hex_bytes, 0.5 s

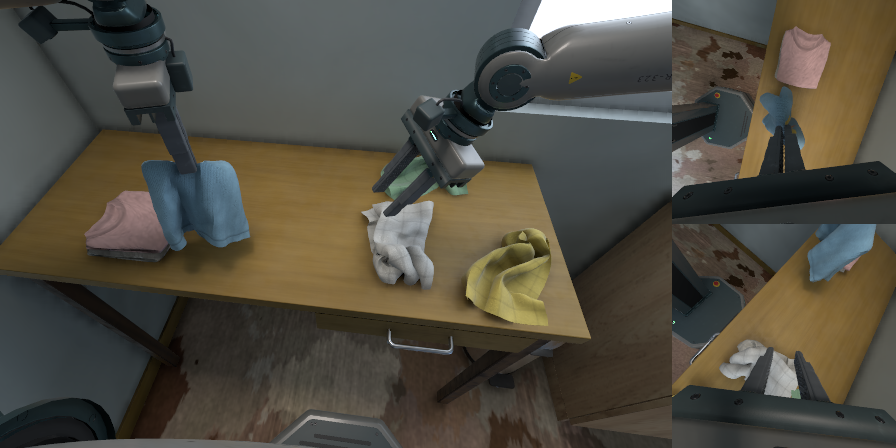R 88 427 378, -42 91 5, -35 -21 91, 39. L -228 343 376, -5 100 2, -27 -3 96, 4. Base. Head 7 53. Camera 1414, 0 80 60, 100 0 0

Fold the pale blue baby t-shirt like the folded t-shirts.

800800800800800800B249AA90D7F07B086D5A3FFF800800800800800
